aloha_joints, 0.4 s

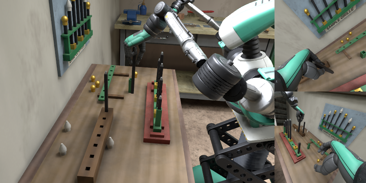R joints 102 100 -54 99 135 -82 -16, 426 -394 278, 1 42 -91, 84 49 24, 43, tips 15 18 124, 24 75 126, 6 76 125, -10 41 66, -21 39 60. L joints 134 32 -85 96 82 -91 66, 564 53 264, 0 -2 -100, -100 -2 0, 2, tips 15 -33 124, 16 -56 126, 6 -45 63, -10 -42 56, -22 -41 51. Torso joints 130. Base. Camera 497 935 615, 5 -88 -48, -100 -8 5
[2.340, 0.558, -1.486, 1.679, 1.434, -1.584, 1.145, 0.02, 0.015, -0.033, 0.124, 0.016, -0.056, 0.126, 0.006, -0.045, 0.063, -0.010, -0.042, 0.056, -0.022, -0.041, 0.051, 1.776, 1.745, -0.934, 1.721, 2.363, -1.424, -0.285, 0.44, 0.015, 0.018, 0.124, 0.024, 0.075, 0.126, 0.006, 0.076, 0.125, -0.010, 0.041, 0.066, -0.021, 0.039, 0.060, 0.130, 0.000, 0.000, 0.000]

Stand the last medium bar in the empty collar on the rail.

[2.406, 0.308, -1.465, 1.641, 1.477, -1.671, 1.351, 0.00, 0.016, -0.042, 0.122, 0.017, -0.047, 0.123, 0.006, -0.045, 0.063, -0.011, -0.042, 0.056, -0.021, -0.041, 0.051, 1.777, 1.745, -0.933, 1.721, 2.363, -1.425, -0.284, 0.45, 0.015, 0.018, 0.124, 0.024, 0.076, 0.126, 0.006, 0.076, 0.125, -0.010, 0.041, 0.065, -0.021, 0.039, 0.060, 0.129, 0.000, 0.000, 0.000]
